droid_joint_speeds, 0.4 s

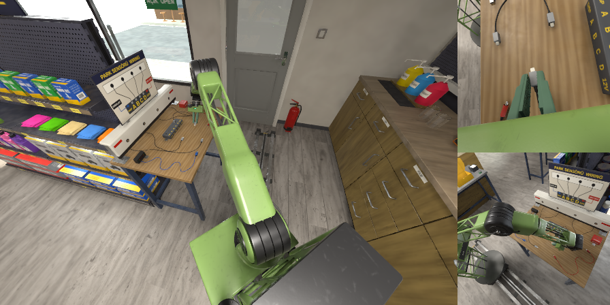R joints 11 66 65 17 84 20, 955 -98 899, -48 39 -79, 62 78 1, 14. Torso joints 734. Base. Camera 7 155 1652, 56 -33 -76, -51 -86 0

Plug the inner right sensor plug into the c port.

[-0.11, -0.30, 0.40, -0.16, -0.77, 0.14, 1.00, 0.000, 0.000, 0.000, 0.000]
